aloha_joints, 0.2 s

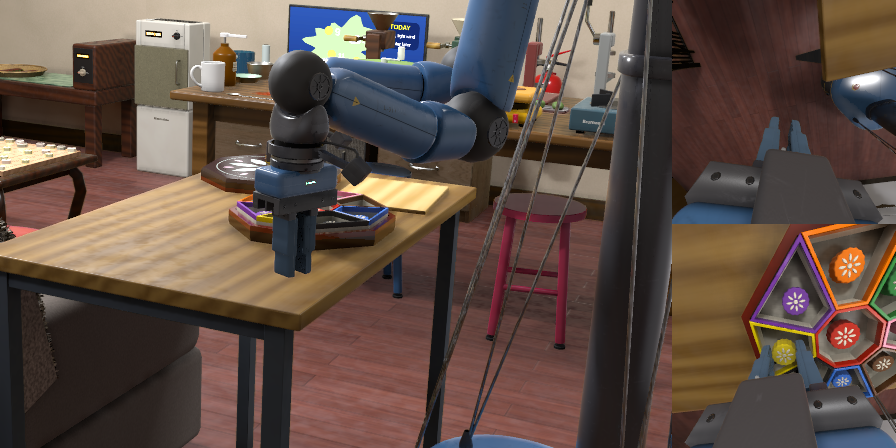R joints -43 21 75 0 -96 46, 434 112 52, 0 0 -100, -5 -100 0, 33. L joints 58 5 105 0 -110 -86, 280 540 100, 0 0 -100, -47 -88 0, 16. Torso joints 681. Base. Camera -121 1678 480, 28 -92 -26, -95 -30 5
[1.020, 0.093, 1.834, 0.002, -1.928, -1.510, 0.17, -0.747, 0.362, 1.312, -0.002, -1.674, 0.801, 0.35, 0.681, 0.000, 0.000, 0.000]

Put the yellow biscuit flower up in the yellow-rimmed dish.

[1.020, 0.093, 1.834, 0.002, -1.928, -1.510, 0.17, -0.745, 0.361, 1.267, -0.002, -1.627, 0.799, 0.34, 0.681, 0.000, 0.000, 0.000]
